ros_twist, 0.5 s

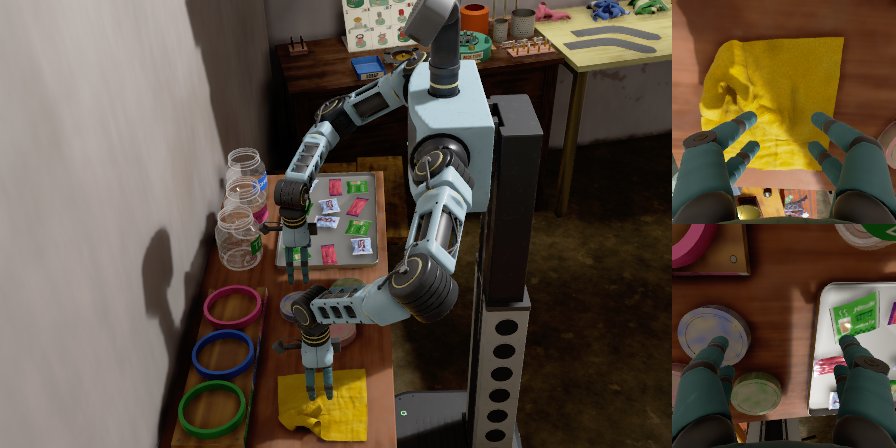R 405 -29 79, -1 -9 -100, 0 -100 9, 112, tips 19 -66 131, 19 66 131, -19 66 131, -19 -66 131. L 337 357 51, 0 0 -100, 6 -100 0, 55, tips 19 36 131, 19 -36 131, -19 -36 131, -19 36 131. Base. Camera 204 1459 1272, 6 -81 -59, -100 -3 -6

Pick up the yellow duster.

right_twist: {linear: {x: 0.000, y: 0.000, z: 0.000}, angular: {x: 0.00, y: 0.00, z: 0.00}}
right_gripper: {position: 0.112}
right_thumb: {thumb_x: 0.000, thumb_y: 0.000, thumb_z: 0.000}
right_index: {index_x: 0.000, index_y: 0.000, index_z: 0.000}
right_middle: {middle_x: 0.000, middle_y: 0.000, middle_z: 0.000}
right_ring: {ring_x: 0.000, ring_y: 0.000, ring_z: 0.000}
left_twist: {linear: {x: 0.001, y: 0.000, z: -0.049}, angular: {x: 0.00, y: 0.00, z: 0.00}}
left_gripper: {position: 0.056}
left_thumb: {thumb_x: 0.000, thumb_y: 0.000, thumb_z: 0.000}
left_index: {index_x: 0.000, index_y: 0.000, index_z: 0.000}
left_middle: {middle_x: 0.000, middle_y: 0.000, middle_z: 0.000}
left_ring: {ring_x: 0.000, ring_y: 0.000, ring_z: 0.000}
cmd_vel: {linear: {x: 0.000, y: 0.000}, angular: {z: 0.000}}
